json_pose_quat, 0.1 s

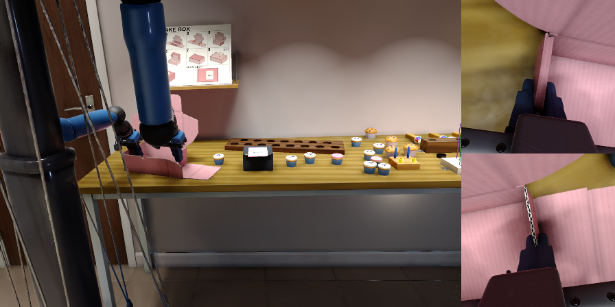R 480 -42 52, 37 1 -93, -1 -100 -1, 2. L 486 166 48, 47 0 -88, -1 -100 0, 15. Base. Camera -672 -720 493, 89 34 -31, 35 -94 -4
{"right": {"position": [0.480, -0.042, 0.052], "rotation": [0.004, -0.982, 0.005, -0.187], "gripper": 0.002}, "left": {"position": [0.486, 0.166, 0.048], "rotation": [0.000, -0.970, 0.007, -0.241], "gripper": 0.015}, "base": [0.000, 0.000, 0.000]}

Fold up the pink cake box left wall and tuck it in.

{"right": {"position": [0.482, -0.042, 0.048], "rotation": [0.000, -0.983, 0.004, -0.184], "gripper": 0.005}, "left": {"position": [0.487, 0.163, 0.042], "rotation": [0.001, -0.971, 0.007, -0.241], "gripper": 0.025}}
